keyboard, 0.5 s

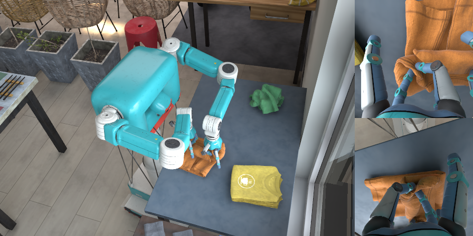R -97 1320 1013, 0 100 0, 98 0 20, 3, tips 0 -5 122, 83 0 118, 0 12 120, -83 0 118. L 21 1320 945, -1 100 -1, -97 -1 -24, 2, tips 0 13 120, 83 0 118, 0 -2 122, -83 0 118. Base. Camera 1369, -9 74 67, 99 12 0

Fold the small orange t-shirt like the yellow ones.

R> a3 s5 z26 thumb 0 -8 1 index 7 0 -5 middle 0 9 3 ring -5 0 -3 L> a3 s5 z27 thumb 0 6 2 index 6 0 -5 middle 0 -12 3 ring -7 0 -5
